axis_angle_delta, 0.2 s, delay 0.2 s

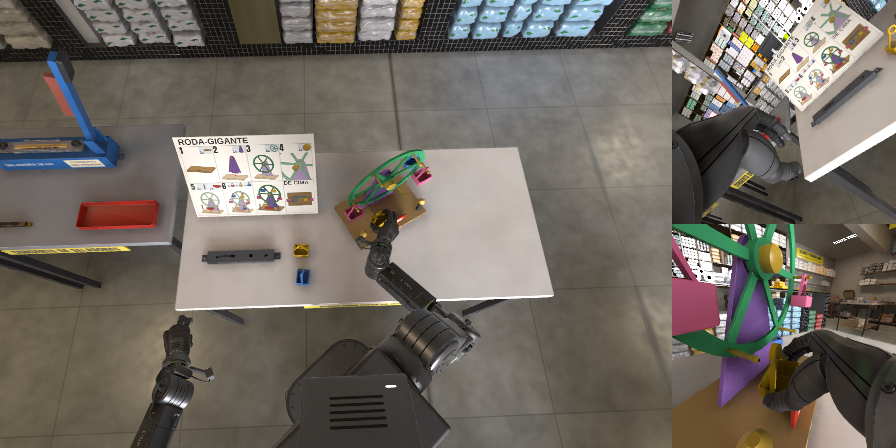R 393 -484 77, 67 -30 -68, -10 -94 32, 46, tips 12 9 105, 20 68 105, 6 68 105, -8 36 47, -18 35 43. L 496 178 161, 37 -9 -93, -78 51 -36, 28, tips 13 -19 104, 20 -59 105, 5 -60 105, -8 -34 55, -18 -32 50. Base. Camera 158 -58 1228, 26 -25 -93, -67 -74 1

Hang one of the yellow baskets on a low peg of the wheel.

right position: 0.6 1.0 -0.8; rotation: 0.70 0.56 0.43 0.2; gripper: 3.1; thumb: 0.1 1.3 -0.1; index: -0.1 -0.7 0.0; middle: 0.0 -0.6 -0.1; ring: 0.0 0.0 0.0; little: 0.0 0.0 0.0
left position: 0.0 0.0 0.0; rotation: 0.55 0.82 -0.18 0.1; gripper: 2.8; thumb: 0.0 0.0 0.0; index: 0.0 0.0 0.0; ring: 0.0 0.0 0.0; little: -0.1 0.0 0.0
